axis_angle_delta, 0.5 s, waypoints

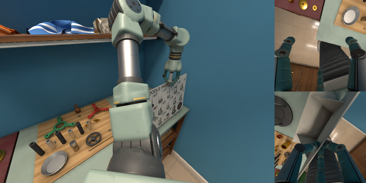R -108 -625 301, 0 0 -100, -70 71 0, 1, tips 0 -9 145, 6 5 143, -5 5 144. L 452 -29 273, 0 0 -100, 0 -100 0, 142, tips 0 82 147, 71 -41 147, -71 -41 147. Base. Head -84 32. Camera 33 -92 572, 9 -84 -53, -99 -10 0

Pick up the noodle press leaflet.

right position: -0.2 0.2 1.4; rotation: -0.74 -0.66 0.09 0.1; gripper: 0.0; thumb: 0.0 1.0 -0.6; index: -1.0 -0.7 -0.7; middle: 1.0 -0.9 -0.7
left position: -0.1 0.1 0.1; rotation: -0.63 -0.77 -0.10 0.1
base: 0.0 0.0 0.0
